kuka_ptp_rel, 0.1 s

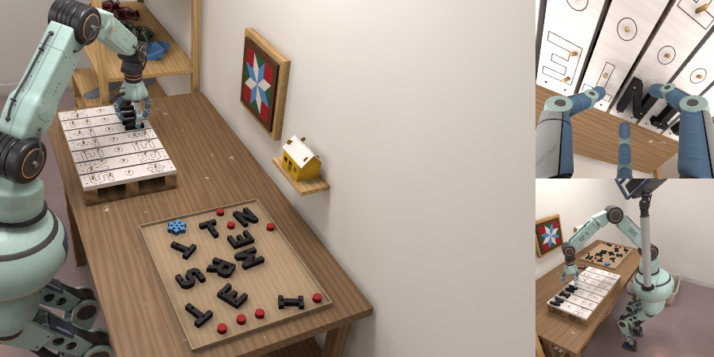R joints -43 31 91 -7 51 -40, 374 373 119, -1 1 -100, 4 100 1, 70, tips 0 -39 147, 40 23 146, -38 21 146. Torso joints 246. Base. Camera -41 -1250 1077, 42 70 -58, 88 -46 9

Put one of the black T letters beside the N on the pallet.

PTP_REL {A1 1.54, A2 -2.61, A3 3.45, A4 0.12, A5 -1.06, A6 0.38}
GRIP(62.8)
SET_middle({middle_x 1.1, middle_y -0.1, middle_z 0.5})
